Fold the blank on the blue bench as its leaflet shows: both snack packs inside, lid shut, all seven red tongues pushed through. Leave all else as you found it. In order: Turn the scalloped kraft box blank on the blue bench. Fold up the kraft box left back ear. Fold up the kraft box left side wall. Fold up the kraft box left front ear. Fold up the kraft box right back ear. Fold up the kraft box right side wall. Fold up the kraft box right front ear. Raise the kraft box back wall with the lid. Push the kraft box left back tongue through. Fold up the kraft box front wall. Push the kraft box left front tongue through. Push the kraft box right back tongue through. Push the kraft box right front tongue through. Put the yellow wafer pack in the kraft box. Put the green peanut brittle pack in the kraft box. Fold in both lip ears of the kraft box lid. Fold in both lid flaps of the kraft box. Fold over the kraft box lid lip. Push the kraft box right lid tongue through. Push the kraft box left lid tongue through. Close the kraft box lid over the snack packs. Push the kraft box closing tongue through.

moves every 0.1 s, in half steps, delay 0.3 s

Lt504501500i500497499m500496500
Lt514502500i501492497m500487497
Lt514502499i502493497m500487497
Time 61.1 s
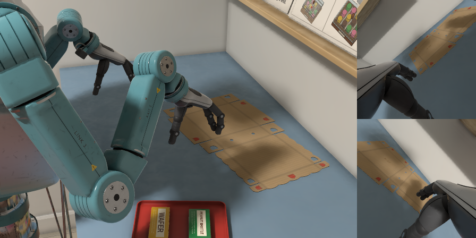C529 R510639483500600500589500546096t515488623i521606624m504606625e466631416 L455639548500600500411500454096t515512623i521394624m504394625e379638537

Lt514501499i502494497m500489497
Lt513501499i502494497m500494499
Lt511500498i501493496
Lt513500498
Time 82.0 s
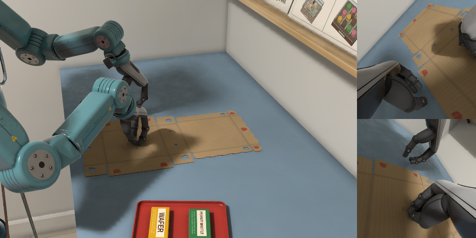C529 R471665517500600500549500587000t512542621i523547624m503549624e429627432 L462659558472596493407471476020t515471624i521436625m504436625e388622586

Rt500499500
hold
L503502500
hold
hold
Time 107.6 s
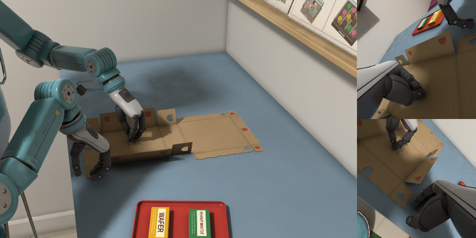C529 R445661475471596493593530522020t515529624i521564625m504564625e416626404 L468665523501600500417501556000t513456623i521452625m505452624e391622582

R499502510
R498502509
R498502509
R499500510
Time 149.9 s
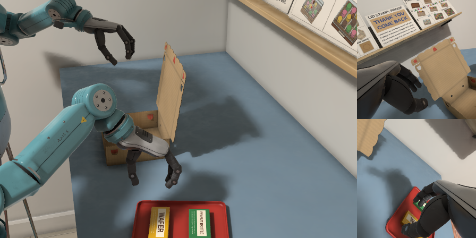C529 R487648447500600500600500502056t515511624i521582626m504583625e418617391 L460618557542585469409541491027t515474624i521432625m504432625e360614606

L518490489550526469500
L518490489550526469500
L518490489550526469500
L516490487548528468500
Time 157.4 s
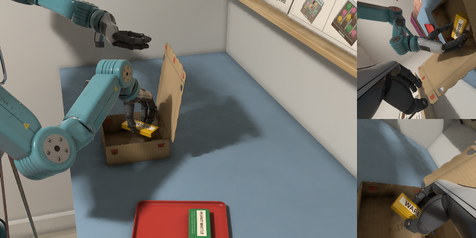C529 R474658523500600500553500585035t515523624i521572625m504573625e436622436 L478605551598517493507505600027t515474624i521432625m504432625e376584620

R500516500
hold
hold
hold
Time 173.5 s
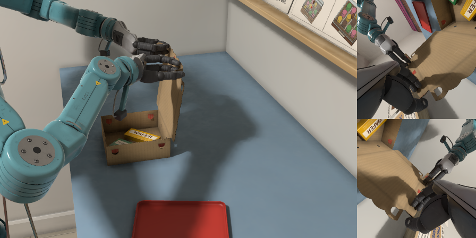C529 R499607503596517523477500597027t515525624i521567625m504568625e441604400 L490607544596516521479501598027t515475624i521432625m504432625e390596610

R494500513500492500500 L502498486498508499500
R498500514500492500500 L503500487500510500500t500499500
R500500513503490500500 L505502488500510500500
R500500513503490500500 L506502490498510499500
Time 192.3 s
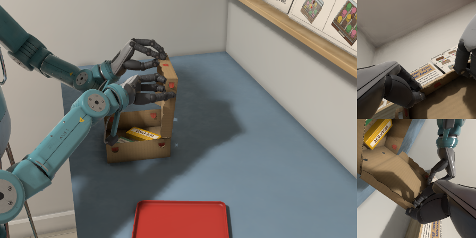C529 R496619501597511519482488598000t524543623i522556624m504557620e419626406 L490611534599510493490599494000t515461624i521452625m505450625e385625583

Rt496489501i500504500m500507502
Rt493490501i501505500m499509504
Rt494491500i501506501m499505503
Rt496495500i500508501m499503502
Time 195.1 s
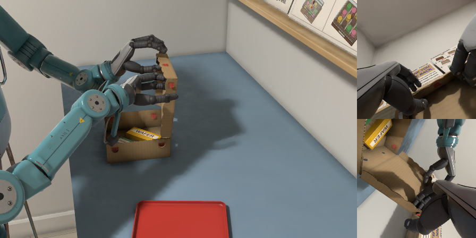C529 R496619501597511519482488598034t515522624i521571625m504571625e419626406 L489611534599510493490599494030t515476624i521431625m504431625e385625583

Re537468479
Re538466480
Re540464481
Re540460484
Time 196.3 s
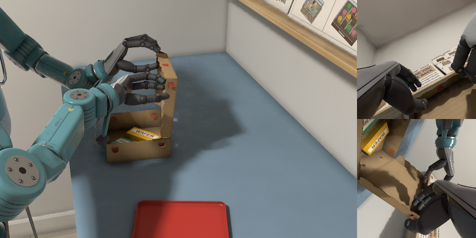C529 R489618500597511519482488598034t515522624i521571625m504571625e433611396 L484610534599510493490599494030t515476624i521431625m504431625e381625585

R497486519563496522500 L486510520568498503500
R499488517563498522500 L486510520567498504500
R498488514564498523500e403572575 L486510520567498504500
R500490513564498523500e424552572 L486510520567498504500
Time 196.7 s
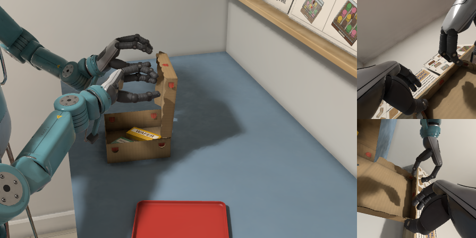C529 R485616501596515523484462591034t515522624i521571625m504571625e424618398 L480611537599513497488597519030t515476624i521431625m504431625e376622593

R500492516563498522500e470526548 L486512520567500504500
R499488517564498520500 L487512518567500504500
R499486517566498522500 L487510518568498503500e499452541
R497486516566498522500 L486510517568498503500e512438544
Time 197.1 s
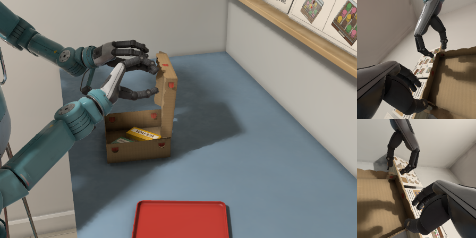C529 R485614505592519534495420559034t515522624i521571625m504571625e406632411 L476614542598516508483571568030t515476624i521431625m504431625e372615603

R496488517566498522500 L486512520568498503500e521428544
R498492514551498517500 L489512517554498504500e518442531
R499496507523498509500 Le510470516
L499502502507500501500
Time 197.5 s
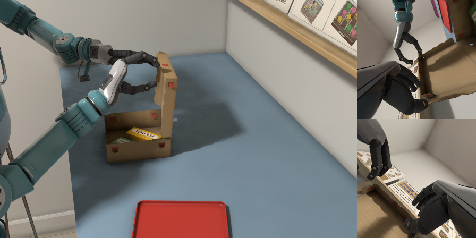C529 R484611509589515544509402516034t515522624i521571625m504571625e407634418 L473616546598513516481530593030t515476624i521431625m504431625e371605611

R501500498500500500500
hold
hold
R516502503t500502500i500497500m500498500
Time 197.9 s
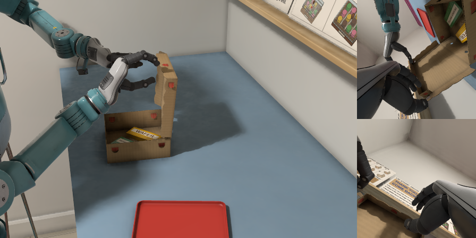C529 R484610511587513547515401500034t515522624i521571625m504571625e407635423 L472617547598511519480512597030t515476624i521431625m504431625e374598615

R533504507500502500500t500504500i500495500m500496500
R542504509i500495500m500496500
R538504508500502500500t500504500i500495500m500496500
R523504504t500503500i500495500m500496500
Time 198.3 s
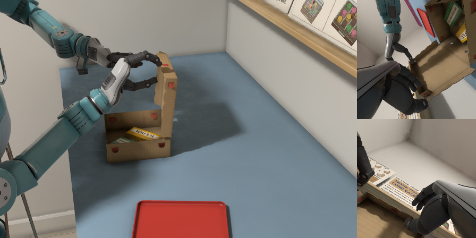C529 R486610511587513547515401499032t515523624i521570625m504570625e408635423 L472617547598511519480512597030t515476624i521431625m504431625e374598615

Rt500503500i500495500m500496500
Rt500503500i500495500m500496500
Rt500504500i500495500m500496500
Ri500495500m500496500
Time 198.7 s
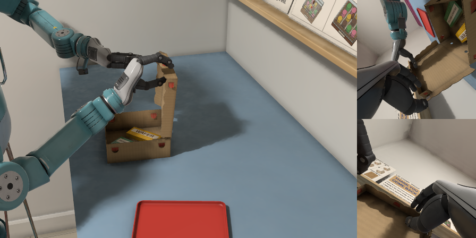C529 R493611512588513546515401499021t515528624i521563625m504565625e413634426 L472617548598511519480512597030t515476624i521431625m504431625e374598615

Rt500504500i500494500m500496500
Rt500504500i500494500m500496500 Lt508504500i500498500m500498500
Rt500504500i500494499m500495500
Rt499504500m500495500
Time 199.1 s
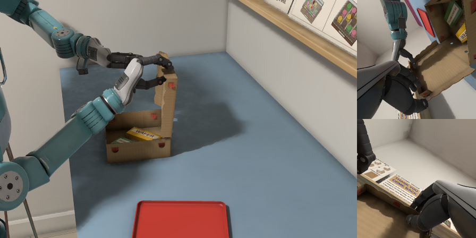C529 R493611512588513546515401499012t516532624i521557626m504560625e413634426 L472617547598511519480512597030t515476624i521431625m504431625e374598615

Rt499504500i500499499m500495500
Rt500504500m500495500
Rt500504500m500499500
Rt500504500i499500500m500501499
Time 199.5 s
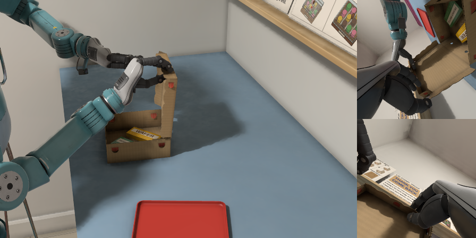C529 R493611512588513546515401499002t515536624i521552625m504554625e413634426 L472617547598511519480512597035t523479624i521429625m504429625e374598615

Rt501510497i499494498m500495498
Rt502520491i499486494m501490496
Rt504528486i498480490m501487494
hold
Rm500488494
hold
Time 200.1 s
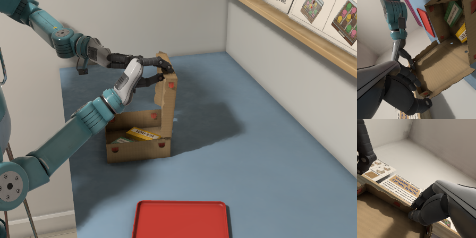C529 R493611512588513546515401499000t515541624i522552625m504553626e413634426 L472617547598511519480512597035t523479624i521429625m504429625e374598615

hold
R500504500
R500506500
R500508500
hold
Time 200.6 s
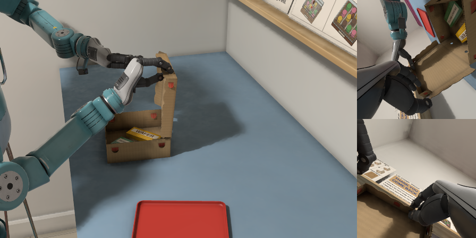C529 R493611512588513546515401499000t515541624i523551625m502552625e413634426 L472617547598511519480512597035t523479624i521429625m504429625e374598615

hold
Rm503487493 L528506492500504500500
L554510486500508497500
L556508490500508497500
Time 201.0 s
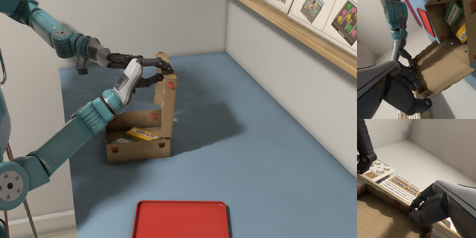C529 R493611512588512546514401499000t515541624i523551625m502552626e413634426 L472617547598511519480512597035t523479624i521429625m504429625e374598615

R502506501 L544506501
L539504504
L537504503
L524502497502496501500
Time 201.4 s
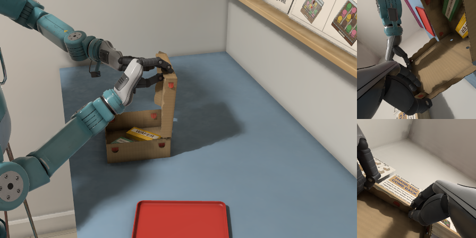C529 R493611512588512546514401499000t516541624i523551625m506553626e413634426 L481619546598510515484512598035t523479624i521429625m504429625e379601612

L508500491502494501500
L501500493
hold
hold
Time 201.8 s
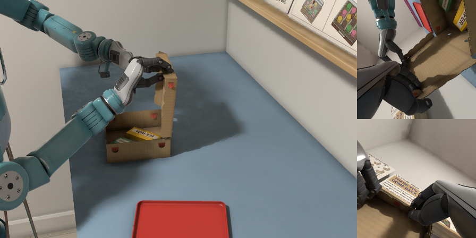C529 R493611512588512546514401499000t516541624i523551625m506552626e413634426 L487619545598510516483512598035t523479624i521429625m504429625e383602609

Lt500494500
Lt498493501
Lt497494501
Lt497494501
Lt500493500
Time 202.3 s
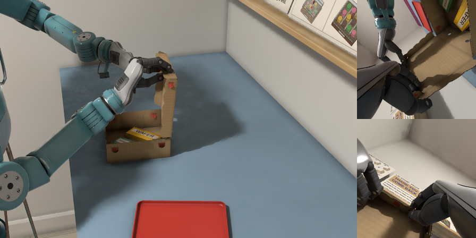C529 R493611512588512546514401499000t516541624i523551625m506552626e413634426 L487619545598510517482512598035t523479624i521429625m504429625e384601609

Lt502491499
Lt502488498
Lt503486497
Lt502485496
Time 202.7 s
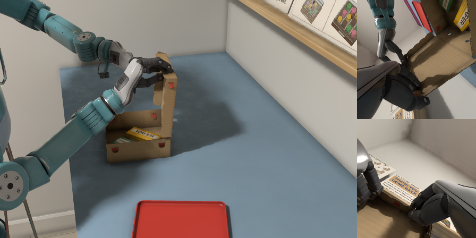C529 R493611512588512546514401499000t516541624i523551625m506552626e413634426 L487619545598510517482512598028t520472626i521429625m504429625e384601609

Lt502486495
Lt502486495
Lt502486495
hold
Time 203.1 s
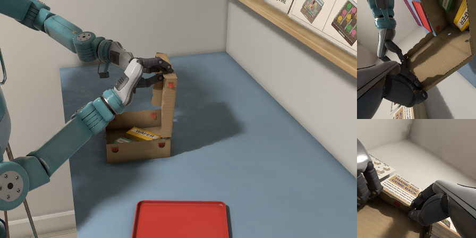C529 R493611512588512546514401499000t516541624i523551625m506552626e413634426 L487619545598510517481511598017t522461624i521429625m504429625e384601609

Li500501500m500501500
Lt502499500i501504501m499505501
Lt503500500m500509497
Lt501499500i501506500m500509497
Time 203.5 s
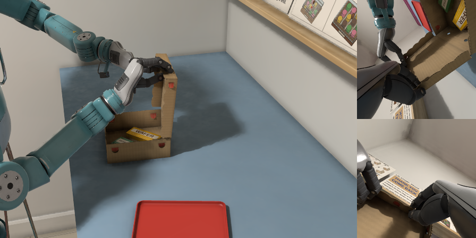C529 R493611512588512545514401499000t516541624i523551625m506552626e413634426 L487619546598510518481511598009t523453622i521429625m504429625e384601609

Lt501498498i500507499m501509496
Lt501498499i499508499m501509496
Lt501497498i499507498m501508495
Lt501494497i499508498m500508495
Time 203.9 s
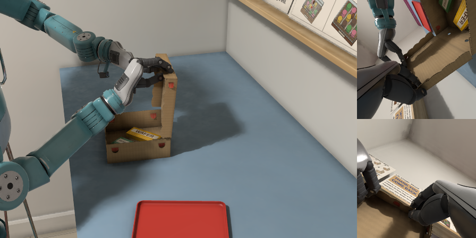C529 R493611512588512545514401499000t516541624i523551625m506552626e413634426 L487619545598510517481511598005t524456623i522434626m504438623e384601609

Lt501491496i499507498m500508495
Lt502488496i500506499
Lt502488496i500507498
Rt504527487i496481491 Li500509497
hold
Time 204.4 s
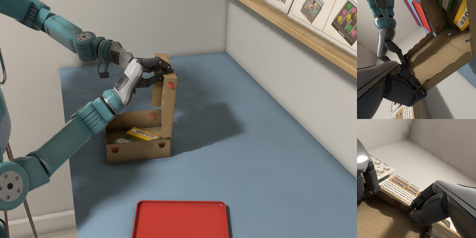C529 R493611512588512546514401499000t516541624i523551625m506552626e413634426 L487619545598511517482511598000t523457623i521444624m505443620e385601609

hold
Lt504509501i500496500m500495499
Lt507509500i499495500m501495499
Lt508509500
Lt503510501i498495500m501495499
Lt497511501i499496500m500492503
Lt494511501i500495500m499491503
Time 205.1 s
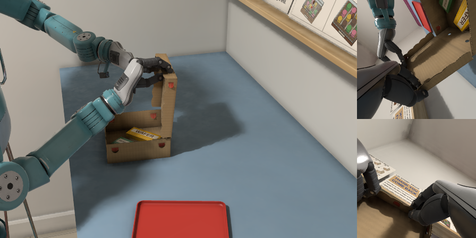C529 R493611512588512546514401499000t516541624i522551625m506553626e413634426 L487619545598511517482511598007t527463624i522442624m505440619e384601609

Lt494511501i501494501m499495503
Lt496507500i501493501m499497502
Li500493501
Lt499501500m500499502
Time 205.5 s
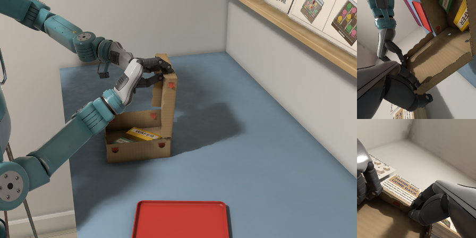C529 R493611512588512546514401499000t516541624i522551625m506552626e413634426 L487619545598511517482512598026t527475624i521436624m505432621e384601609

Lm500499502
Lm500499502
hold
R500500500500500500500
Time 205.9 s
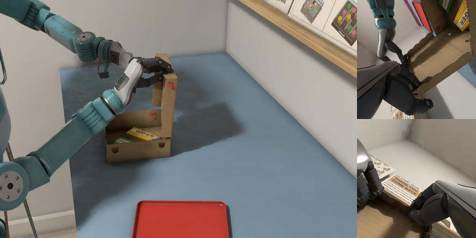C529 R493611512588512546514401499000t516541624i522551625m506552626e413634426 L487619545598511517482512598039t523482625i521428626m504428624e384601609

hold
hold
hold
R500500500
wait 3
Rt503520491i498487494m499491495 L480498496
Rt501506498i499496499m500497499 L461496493
Rt500499500i499501500m500501500 L451496493
Rt500499500i499501500m501502500 L455494494496498505500
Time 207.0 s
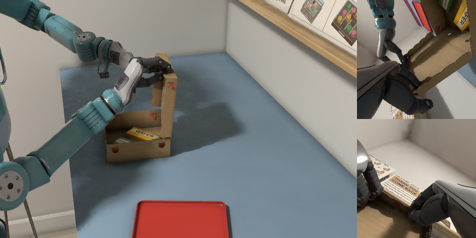C529 R493611512588512546514401499000t516541624i522551625m506552626e413634426 L487619545598510517482512598039t523482625i521427626m504428625e384601609

Rt500499500i500502500 L471486504484488525500e506460521
R498500499t500498500i500502500m501502500 L484478515471478546500e529432525
R485502493t500494500i500508500m500507500 L490476521465474560500
R470502485t500488500i500514500m499512500 L492480522463474563500
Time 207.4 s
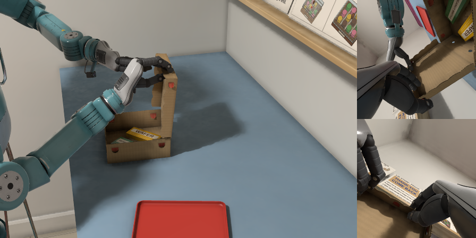C529 R493611512588512546514401499000t516538624i522553626m506554626e413634426 L477618543597515518480514597039t523481625i521427626m504428625e380600612

R462500483t500490500i499512500m499511500 L493480520463474563500
R463496482499500504500 L494478519464476561500
R476500479493496515500m499503500 L496482517470480551500
R487502478488492524500e444508486 L497488513476484537500
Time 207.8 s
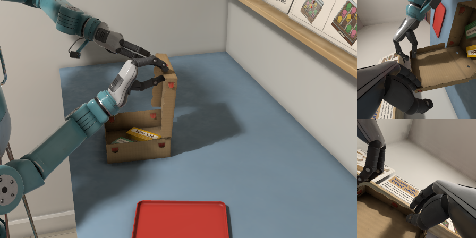C529 R489612510588513546514401499018t516530624i522563625m505563626e411634424 L475615548578558526454524586039t523481625i521427626m504428625e386586617

R491502477485490530500m499500499e443508493 L498492512481486531500
R488502477485490530500t499500500e463502485 L500492513483486530500
R489500475484488531500e513486454 L501490514481486531500
R489502475483488535500e559468427 L500490513479486534500
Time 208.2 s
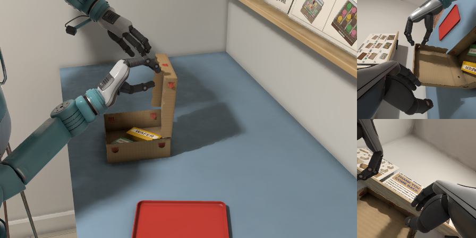C529 R484612506584527548527404506026t516527624i521567625m504568626e402635420 L473612551550584520435522573039t523481625i521427626m504428625e389575618

R489506475480486539500 L498490514477486536500
R489510473478486544500 L499490517476482540500
R486510467473482553500 L499488523471478549500e512478495
R484512463468480562500 L498488521471480546500e514482493
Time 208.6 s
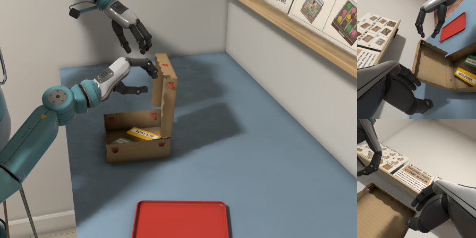C529 R481613501570551550548414520026t515526624i521567625m504567625e404633411 L472611554527596510424515563039t523481625i521427626m504428625e391570618

R484514460467478567500 L498492512482488527500
R477520462464476558500
R468536470456470531500 L500500500499500502500
R460558479449464504500
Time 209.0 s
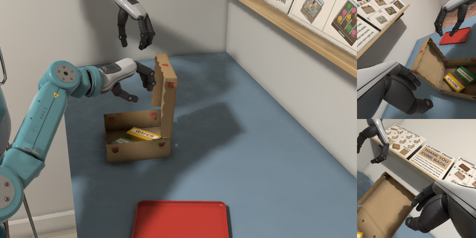C529 R477617493538582542572445543026t515527624i521567625m504567625e424617395 L470609557496600493413500550039t523481625i521427626m504428625e393566617

R454572487445460488500 L500500500
R449578489443456481500
R448580487443456478500
R455568491453462481500
